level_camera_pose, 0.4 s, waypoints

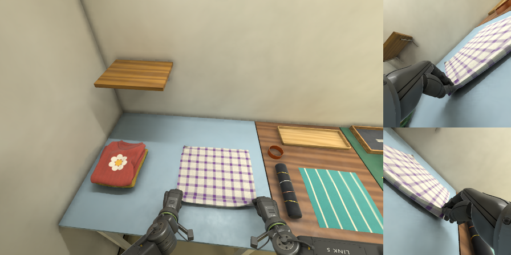R 245 675 242, 0 91 41, 0 -41 91, 0, tips 17 46 101, 20 53 108, 5 35 101, -11 39 103, -24 40 92. L -48 677 269, 6 91 40, -13 41 -90, 0, tips 13 -34 104, 18 -42 106, 4 -41 105, -11 -38 102, -23 -40 92. Base. Camera 706, 0 72 70, 100 0 0
R561669311500591541500459591000t500500500i500500500m500500500r500500500l500500500 L488669317506591540487541410000t500500500i500500500m500500500r500500500l500500500 B500500500

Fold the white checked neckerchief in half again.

R561667311t502527479i495467484m499497498 L488668318t507462474i497525486m500512492r500499500 B501500500
